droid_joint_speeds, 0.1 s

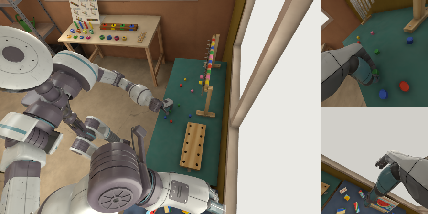R joints 112 49 -66 95 -105 96 -138, 710 -264 745, 0 0 -100, 100 0 0, 119, tips 21 -14 152, 30 130 154, 6 130 155. L joints 0 37 -17 117 -6 -99 95, 442 398 22, 0 1 -100, -33 -94 -1, 8, tips 21 -39 153, 23 -79 155, 9 -55 93. Torso joints 561. Base. Camera 717 -313 1253, -24 50 -83, 96 26 -13

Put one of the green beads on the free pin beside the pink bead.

[0.00, 0.00, 0.00, 0.00, 0.00, 0.00, 0.00, 0.00, 0.000, 0.000, 0.000, 0.000, 0.000, 0.000, 0.000, 0.000, 0.000, 0.00, 0.00, 0.00, 0.00, 0.00, 0.00, 0.00, 0.96, 0.000, 0.014, -0.009, 0.001, -0.024, -0.009, 0.000, 0.000, 0.000, 0.000, 0.000, 0.000, 0.00]
